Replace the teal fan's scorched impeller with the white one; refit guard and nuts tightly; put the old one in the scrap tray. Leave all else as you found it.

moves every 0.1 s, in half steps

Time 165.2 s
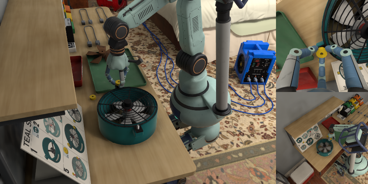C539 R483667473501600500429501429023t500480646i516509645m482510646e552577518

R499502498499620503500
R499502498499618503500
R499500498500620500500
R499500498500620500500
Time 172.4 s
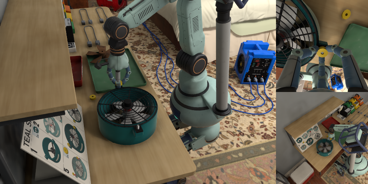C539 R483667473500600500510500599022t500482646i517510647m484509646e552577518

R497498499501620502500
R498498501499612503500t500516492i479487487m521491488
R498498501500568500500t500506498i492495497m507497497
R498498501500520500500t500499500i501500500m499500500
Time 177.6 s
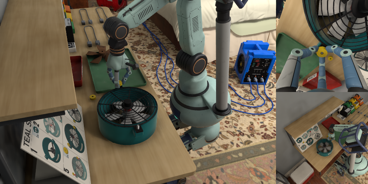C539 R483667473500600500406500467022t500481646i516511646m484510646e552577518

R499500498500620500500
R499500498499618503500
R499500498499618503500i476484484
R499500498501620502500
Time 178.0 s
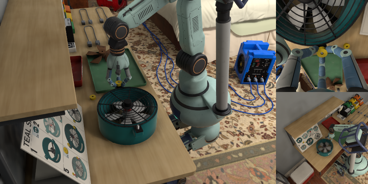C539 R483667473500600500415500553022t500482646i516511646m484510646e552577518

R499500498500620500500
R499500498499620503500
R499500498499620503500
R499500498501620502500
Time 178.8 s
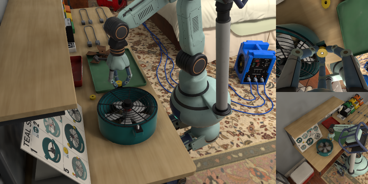C539 R483667473500600500560500580022t500482646i516511646m484510646e552577518

R500500500500520500500t500499500i501501500m499500500
R500498500500490500500t500497500i502502500m497501500
R500498500500472500500t500495500i503503500m496502500
R500500500500436500500t500490500i508504500m492504500
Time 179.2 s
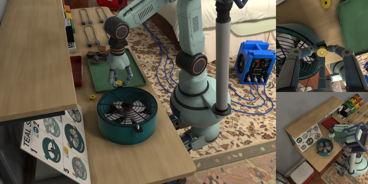C539 R483667473500600500559500580029t500478647i519513647m481512646e552577518

R500500500500406500500m493503500
R500500500502392499500t500495500i505501500
R500500500501388497500
R499500498499388498500
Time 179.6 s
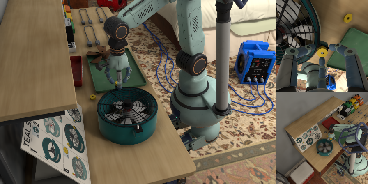C539 R483667473500600500487500599043t500470647i526515647m474515646e552577518

R498500501499388498500
R500500500500386500500
R500500500500388500500
R500500500502388499500
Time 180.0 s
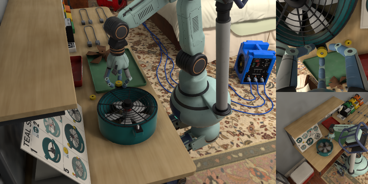C539 R483667473500600500417500556044t500470647i526515647m474515646e552577518

R500500500502388499500
R500500500499386498500
R500500500499386498500
R500500500502390499500
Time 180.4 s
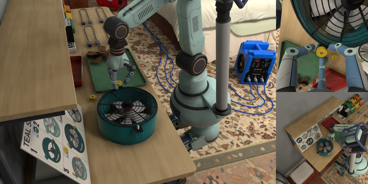C539 R483667473500600500406500465044t500470647i526515647m474515646e552577518

R500500500502388499500
R500500500499388498500
R500500500499386498500t500505500i495497500m504498501
R500500500500386500500
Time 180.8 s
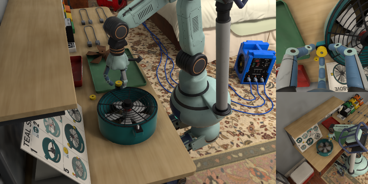C539 R483667473500600500463500407040t500473647i524514647m475514647e552577518

R500500500502388499500t500505500m504498500
R500500500502386499500t500505500i495497500m505497500
R500500500500396500500t500505500i495497500m505497500
R500500500500436500500t500505500i495497500m505497500
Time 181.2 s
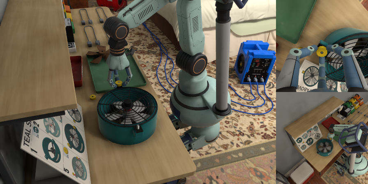C539 R483667473500600500534500406029t500478647i519511647m480511647e552577518

R500500500500476500500t500500499i499499500m505497500
Rt500500499m505497499
Rt500506498i493495497m506497497
R500500500500508500500t500514495i483490491m514492492
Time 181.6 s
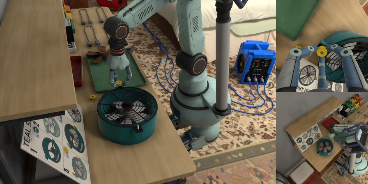C539 R483667473500600500543500410025t500478647i518510647m483509647e552577518

R500500500500540500500t500518493i478488488m518490489
R500500500500576500500
R500500500500592500500
R502500499500596500500t500517492i479487487m519489489
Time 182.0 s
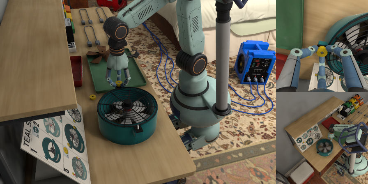C539 R483667473500600500489500401023t500480646i517510647m484509646e552578518

R502500499501596502500t500519491i476486485m521488487
R502500499499596503500t500521489i474485483m524486484
R501500497498596501500t500522489i473484482m525486483
R499500498498592501500
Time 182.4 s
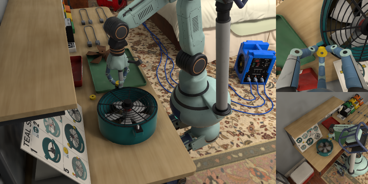C539 R483667473500600500427500432022t500480646i516510646m484509646e552577518

R499500498500578500500
R501500497500562500500
R499500498500554500500
R499500498498550501500
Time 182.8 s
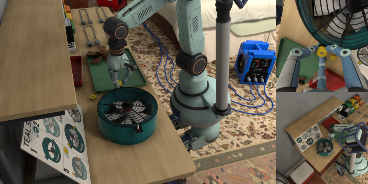C539 R483667473501600500404501473022t500480646i516509646m484509646e552578518

R499500498499550503500
R499500498501552502500
R499500498500552500500
R499500498500550500500
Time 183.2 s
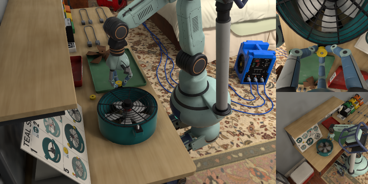C539 R483667473500600500400500506022t500480646i516509646m484509646e552578518

R499498498500550500500
R499500498498552501500
R499500498499552503500
R499498498501550502500i473488483m524483483
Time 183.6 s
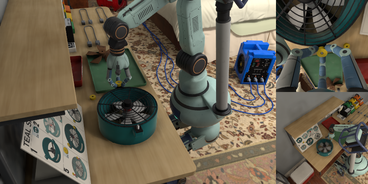C539 R483667473500600500412500548022t500481646i518507646m485512646e552577518

R499498498500550500500
R499500498500552500500i471489482m523481483
R499498498500552500500
R499498498501552502500
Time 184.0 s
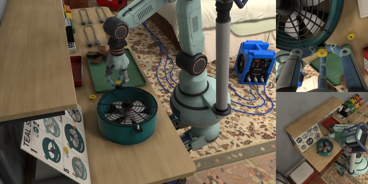C539 R483667473501600500433501574022t500481646i518507646m485512646e552578518

R499500498499552503500t500520489i471491482
R499498498498550501500i470492482m522479482
R499498498500538500500i469493482m521477483
R499498498500524500500
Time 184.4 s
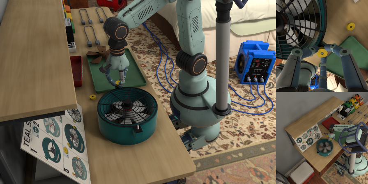C539 R483667473500600500463500593022t500482646i518505646m486514646e552577518

R500498500500518500500i468495482m520475482
R500498500500518500500
R500498500500518500500
R500498500500518500500t501519490i467497482m519473482
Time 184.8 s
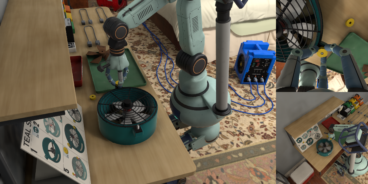C539 R483667473501600500475500597022t500482646i518505646m486514646e552578518

R500500500500498500500
hold
Rt501519490i467498482m519472482
hold
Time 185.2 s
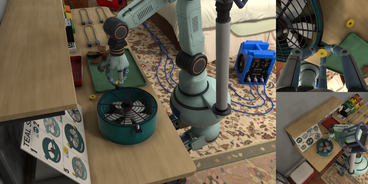C539 R482667473501600500471500596022t500482646i517506646m485513646e552578518

hold
Rt501515492i472497485m518477485
Rt500506498i490498496m507492496
Rt500499500i501500500m499500500
Rt500497500i502502500m497501500
Rt500495500i503503500m496502500
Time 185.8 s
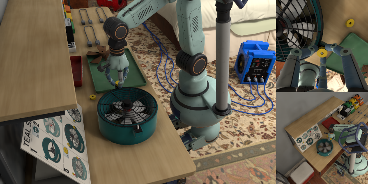C539 R483667473501600500472500596027t500479646i520507647m483514647e552578518

Rt500489500i508508500m489503500
Rt500491501i509509500m490502500
Rt500494500i506506500m493501500
Ri501502500m498499500
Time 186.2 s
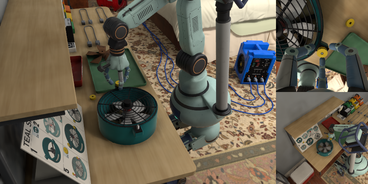C539 R483667473501600500472500596046t500470646i528515647m474516647e552578518

hold
R500496500500498500500i499500500m500499500
R494474501500486500500
R484450505500468500500
R467450508500436500500
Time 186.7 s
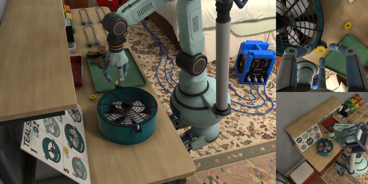C539 R481662473500600500461500592045t500469646i527515647m474515647e552577518

R452464510500406500500
R445482509501390497500
R444494512501384497500
R449500512500384500500
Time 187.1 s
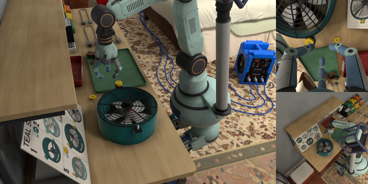C539 R472657475501600500412501548045t500469646i527515647m474515647e546579515

R453502511500386500500
R453506511500386500500
R452512510500386500500
R457520509500386500500
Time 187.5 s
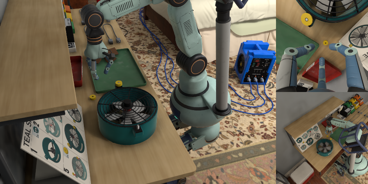C539 R460658478501600500411501455045t500469646i527515647m474515647e538582512

R461528509500386500500
R467538508500384500500
R474546504500386500500
R483558503500386500500
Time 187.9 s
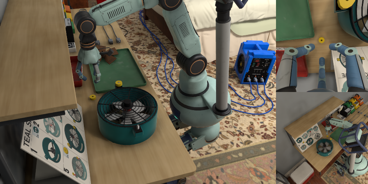C539 R452666480501600500475500403045t500469646i527515647m474515647e532585510

R489566502500388500500
R496566500500424500500
R498562501498464501500
R500540500
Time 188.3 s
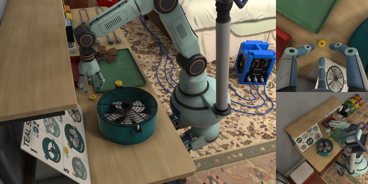C539 R451678480500600500531500405045t500469646i527515647m474515647e527587509

R502512499500498500500
hold
hold
R500516500
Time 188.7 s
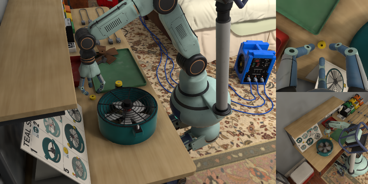C539 R451681480500600500533500406045t500469646i527515647m474515647e527588508

R500532500t500504500i496498500m504498500
R500542500
R499542498t500504500i496498500m504498500
R499536498i496498499m504498499
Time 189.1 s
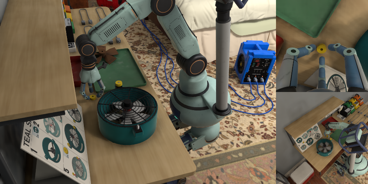C539 R451690480500600500533500405037t500473646i523513647m477513647e524589507

R500524500t500505498i493496497m508496497
R500514500t500504500i496498500m504497500
Rt500503501
R500500500t500502502i499499502m500499502
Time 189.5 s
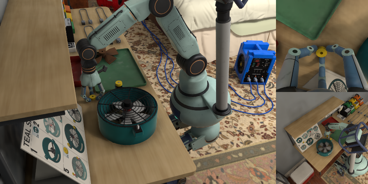C539 R451693480500600500533500405027t500477646i519511646m482510646e523590507

Rt500500499i499499500m501499500
Rt500503498i495497497m505497497
Rt500505497i492496496m508495496
Ri493496496m507496496
